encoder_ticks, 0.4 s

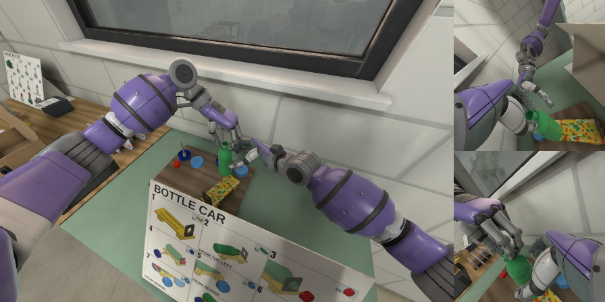R joints 62 29 -63 97 53 -29 71, 504 95 164, -13 85 -50, 99 14 -2, 76, tips 15 1 124, 21 92 126, 4 92 125, -12 93 122. L joints 75 38 -45 87 93 -85 -52, 502 122 214, 1 -5 -100, 0 100 -5, 18, tips 16 -31 124, 23 -63 125, 6 -65 125, -10 -43 55. Torso joints 491. Base. Camera 132 20 566, 69 18 -71, 25 -97 0
2755,2380,1327,3150,2647,1718,2851,76,15,1,124,21,92,126,4,92,125,-12,93,122,2901,2475,1541,3033,3109,1076,1453,18,16,-31,124,23,-63,125,6,-65,125,-10,-43,55,491,0,0,2048

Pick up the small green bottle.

2740,2333,1326,3119,2608,1714,2861,76,15,1,124,21,93,125,4,93,125,-12,93,122,2901,2476,1541,3033,3109,1076,1453,4,17,-43,121,22,-57,123,6,-57,122,-10,-43,56,491,0,0,2048
